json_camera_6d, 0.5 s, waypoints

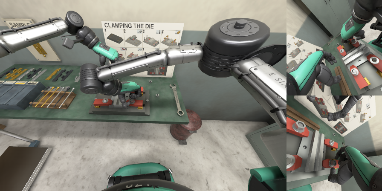R -48 28 442, 24 73 64, 52 -65 55, 18, tips 17 24 106, 17 70 108, 6 43 74, -10 42 64, -21 39 58. L -149 -117 482, -1 64 77, -100 -4 1, 45, tips 15 -17 125, 24 -76 125, 7 -77 125, -10 -40 66, -21 -39 59. Base. Camera 427, 1 -65 -76
{"right": {"position": [-0.048, 0.028, 0.442], "rotation": [-0.820, -0.195, 0.538, 0.518, -0.654, 0.552], "gripper": 0.018, "thumb": [0.017, 0.024, 0.106], "index": [0.017, 0.070, 0.108], "middle": [0.006, 0.043, 0.074], "ring": [-0.010, 0.042, 0.064], "little": [-0.021, 0.039, 0.058]}, "left": {"position": [-0.149, -0.117, 0.482], "rotation": [-0.034, 0.770, -0.637, -0.999, -0.036, 0.010], "gripper": 0.045, "thumb": [0.015, -0.017, 0.125], "index": [0.024, -0.076, 0.125], "middle": [0.007, -0.077, 0.125], "ring": [-0.010, -0.040, 0.066], "little": [-0.021, -0.039, 0.059]}, "base": [0.000, 0.000, 0.000]}

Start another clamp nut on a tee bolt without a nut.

{"right": {"position": [0.002, -0.007, 0.426], "rotation": [-0.820, -0.194, 0.538, 0.517, -0.654, 0.552], "gripper": 0.018, "thumb": [0.017, 0.024, 0.107], "index": [0.018, 0.070, 0.108], "middle": [0.006, 0.044, 0.073], "ring": [-0.010, 0.041, 0.065], "little": [-0.021, 0.039, 0.059]}, "left": {"position": [-0.148, -0.120, 0.479], "rotation": [-0.034, 0.766, -0.642, -0.999, -0.030, 0.017], "gripper": 0.045, "thumb": [0.015, -0.016, 0.125], "index": [0.024, -0.076, 0.125], "middle": [0.007, -0.077, 0.125], "ring": [-0.010, -0.040, 0.066], "little": [-0.021, -0.039, 0.059]}, "base": [0.000, 0.000, 0.000]}
